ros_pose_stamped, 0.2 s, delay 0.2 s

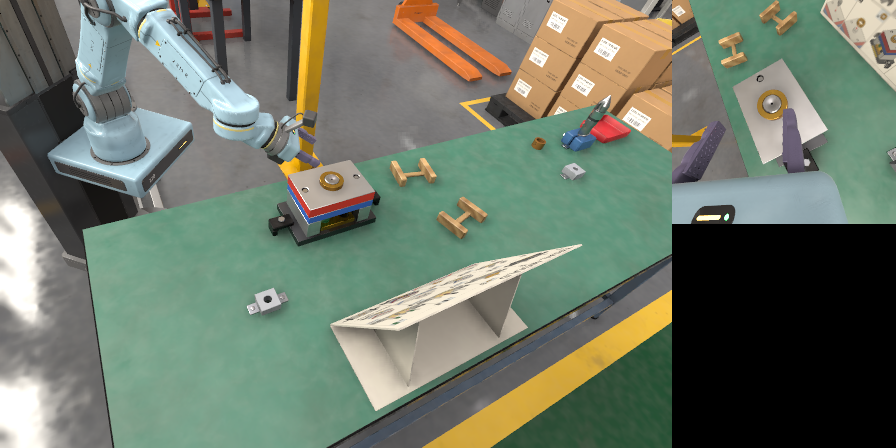R 702 -134 218, 76 33 -56, 39 -92 -1, 72. Camera 855 -786 765, -8 66 -74, 96 26 13
pose: {position: {x: 0.7019, y: -0.1339, z: 0.2182}, orientation: {x: -0.866, y: -0.174, z: -0.458, w: 0.097}}
gripper: {position: 0.0716}

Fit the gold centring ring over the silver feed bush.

pose: {position: {x: 0.6961, y: -0.1361, z: 0.2345}, orientation: {x: -0.867, y: -0.174, z: -0.458, w: 0.097}}
gripper: {position: 0.0720}
